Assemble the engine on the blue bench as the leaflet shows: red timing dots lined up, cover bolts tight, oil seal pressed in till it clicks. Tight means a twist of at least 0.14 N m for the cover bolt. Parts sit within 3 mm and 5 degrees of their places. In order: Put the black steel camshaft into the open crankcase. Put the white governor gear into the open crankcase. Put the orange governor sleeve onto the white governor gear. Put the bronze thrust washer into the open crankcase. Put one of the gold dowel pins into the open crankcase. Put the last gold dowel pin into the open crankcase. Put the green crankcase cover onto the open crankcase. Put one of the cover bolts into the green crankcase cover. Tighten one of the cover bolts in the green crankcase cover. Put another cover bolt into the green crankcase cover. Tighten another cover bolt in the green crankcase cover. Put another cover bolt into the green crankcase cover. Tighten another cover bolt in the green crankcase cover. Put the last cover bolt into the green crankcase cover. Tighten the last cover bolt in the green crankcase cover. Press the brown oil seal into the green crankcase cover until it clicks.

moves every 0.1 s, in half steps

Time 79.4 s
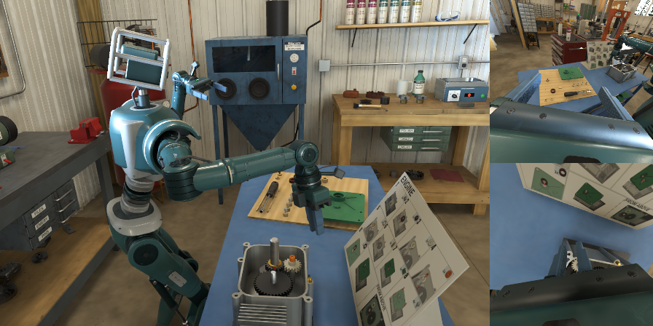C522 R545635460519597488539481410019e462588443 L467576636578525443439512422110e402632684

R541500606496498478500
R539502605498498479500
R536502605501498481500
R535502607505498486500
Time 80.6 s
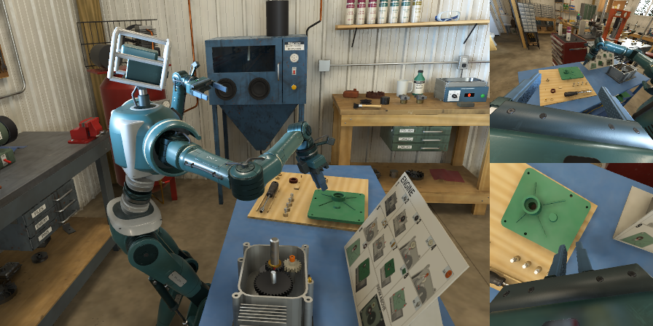C522 R560638531537593504540488409019e499600465 L467576636578525443439511422110e402632684

R496508611514498500503
R489512614513496502500
R483510612512496504500
R479510612509496504500
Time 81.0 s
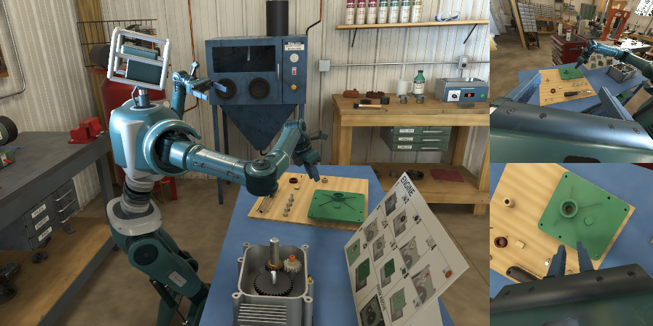C522 R558641555535593513542497409022e508604478 L467576636578525443439512422110e402633684

R474512608507496507500
R469514608505498513500e535506580
R466516605503498517500e532504588
R462516605499498519500
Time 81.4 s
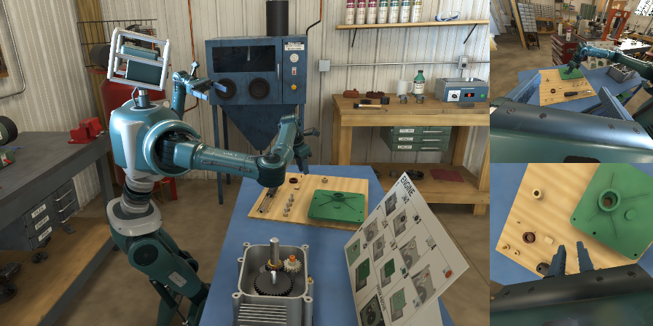C522 R551644578525595516544503410022e516606496 L467576636578525443439512422110e402633684

R458518602494498520500
R458518600491498520500
R458518600489498519500
R459520601489500519500
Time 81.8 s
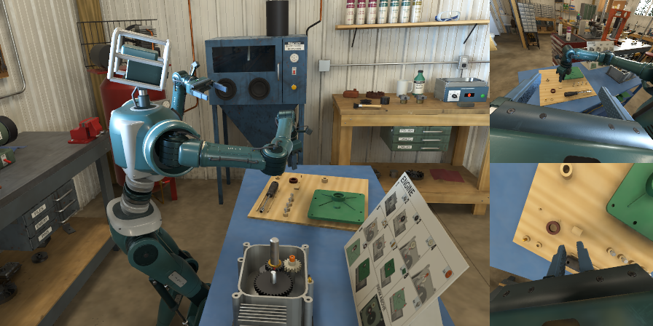C522 R542648600511599509544503410022e519607520 L467576636578525443439512422110e402632684

R462522600487500518500
R463526599487498515500
R468528599490498510500
R475534599494500505500
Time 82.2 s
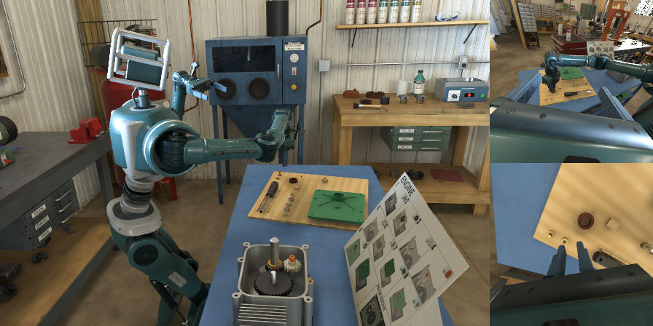C522 R534653621500600500544500410022e513606546 L467576636578525443439512422110e402632684

R484542583
R493546556
R501538527
R502520508
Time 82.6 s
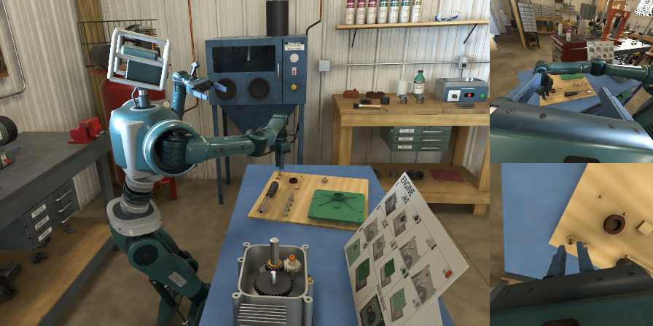C522 R532662632500600499544500410022e505607562 L467576636578525443439512422110e402632684

hold
R502500501
hold
hold
hold
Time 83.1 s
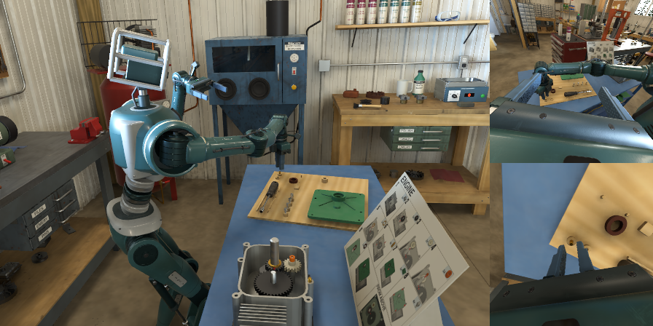C522 R532662632500600500544500410022e505608562 L467576636578525443439512422110e402633684

R500512500
R500524500
R500530500
R502524501
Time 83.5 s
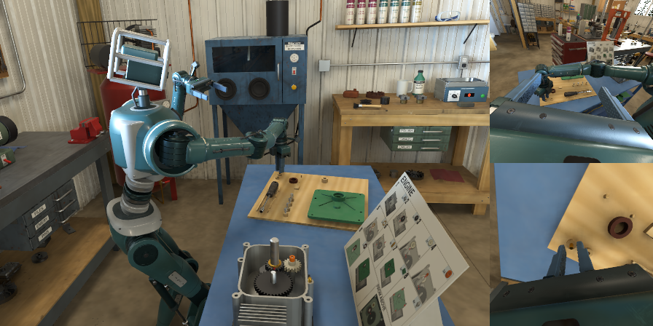C522 R532666632500600500544500410022e504609562 L467576636578525443439512422110e402633684

R500514500
R500506500
hold
R500500500500500500478
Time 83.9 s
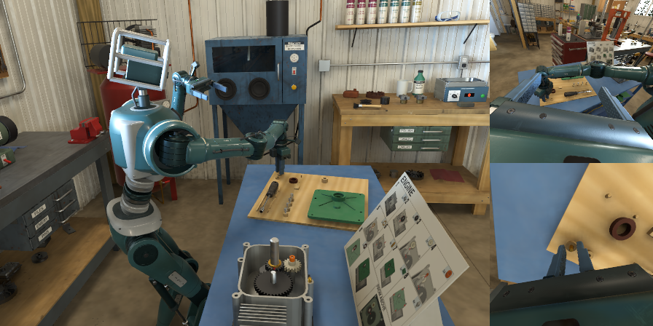C522 R533668632500600500544500410022e504610562 L467576636578525443439512422110e402633684

hold
hold
hold
hold
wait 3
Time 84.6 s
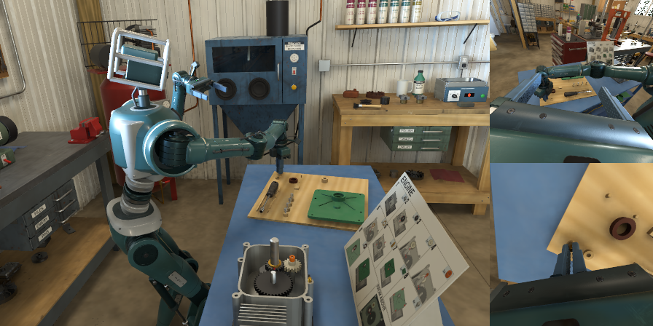C522 R532668632500600500544500410006e504610562 L467576636578525443439512422110e402633684

R500484500
R501466498
R500442486
R499430470503500499500
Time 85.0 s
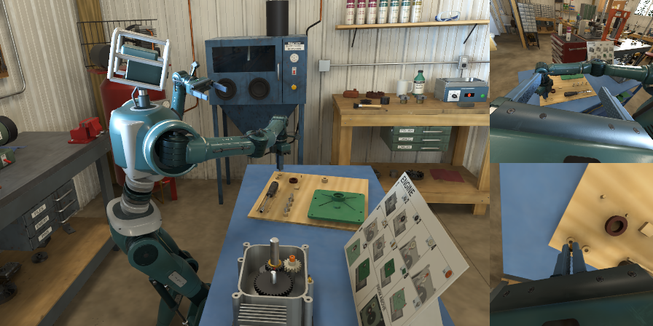C522 R532661631500600500544500410006e506607560 L467576636578525443439512422110e402633684

R500434444505500496500
R501450421507502493500
R508460404512502489500
R515466398515502486500
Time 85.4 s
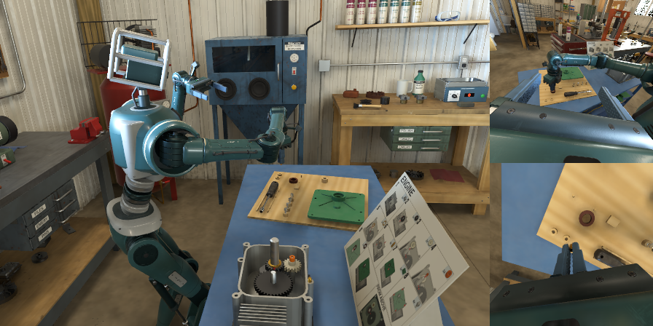C522 R533649616507600507544503410006e516606539 L467576636578525443439511422110e402633684

R520470394516502484500
R522472394514502483500
R524474392513504482500
R524476392509504480500
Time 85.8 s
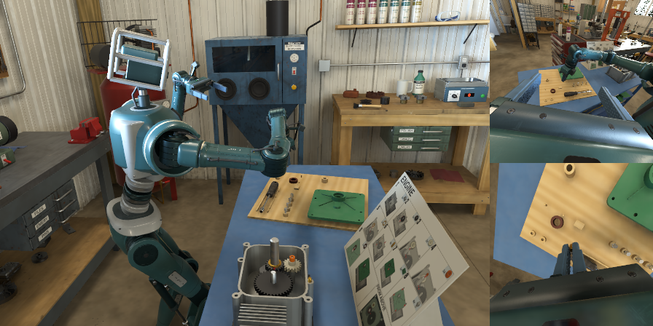C522 R538642593520596518542508410006e519606510 L467576636578525443439511422110e402633684

R519480392505504482500
R516480389500504486500
R510482388495504489500
R502484385492504494500
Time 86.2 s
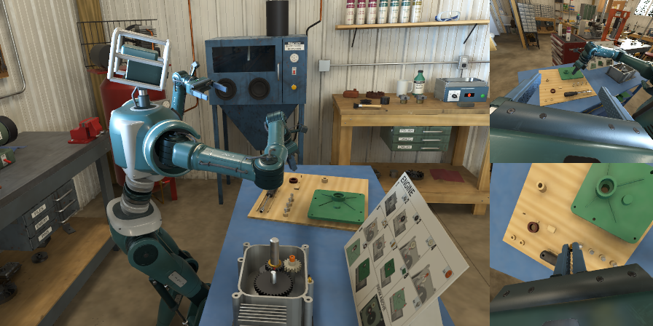C522 R541638569532593518541504409006e513604487 L467576636578525443439511422110e402633684

R495486385491504496500
R489486386488506496500
R482488385487506498500
R476488386486506500500
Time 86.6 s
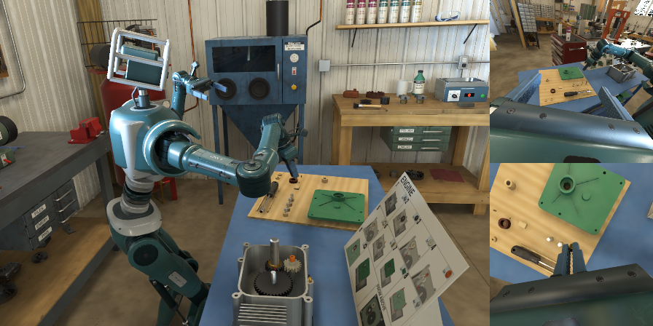C522 R539635545535593510537496407006e502600468 L467576636578525443439511422110e402633684

R471490387486506500500
R467492390484506499500
R461494391483504500500
R456494392484504501500
